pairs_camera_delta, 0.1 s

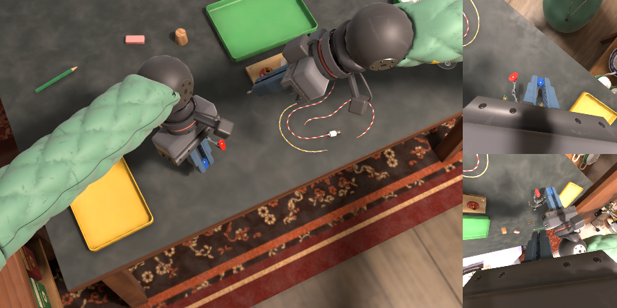R 50 -108 867, -71 23 67, -33 72 -61, 4. L -51 14 984, 24 57 78, -64 70 -31, 12. Camera 964, 0 -41 -91

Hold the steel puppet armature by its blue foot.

R: position x=-7 y=+2 z=+7 rotation rx=+0.0 ry=-0.1 rz=+0.1 grip=-4 | L: position x=+2 y=-24 z=-11 rotation rx=-5.5 ry=+4.0 rz=-9.0 grip=-11
